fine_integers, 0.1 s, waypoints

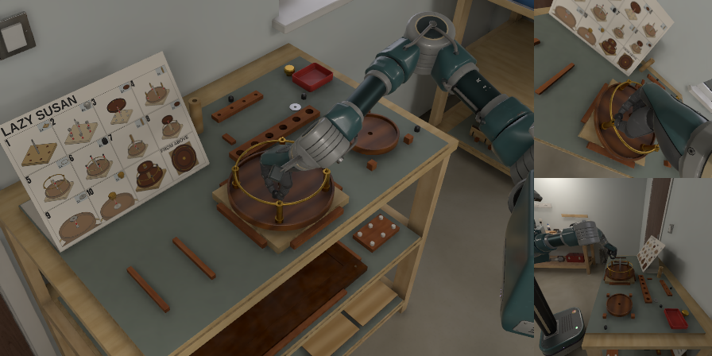R 554 -135 152, 1 0 -100, 87 -50 1, 3, tips 15 34 124, 16 59 126, 7 45 63, -10 42 57, -22 42 51. Base. Camera 302 715 1066, 22 -68 -70, -95 -30 0
55375,-13463,15171,27148,15754,181,294,1527,3411,12393,1561,5885,12577,664,4524,6303,-1015,4189,5679,-2173,4169,5139,0,0,0

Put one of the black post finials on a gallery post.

54535,-13388,14750,27247,15779,102,0,1627,4511,12094,1760,4748,12185,658,4505,6350,-1016,4286,5582,-2114,4119,5168,-4,-37,3
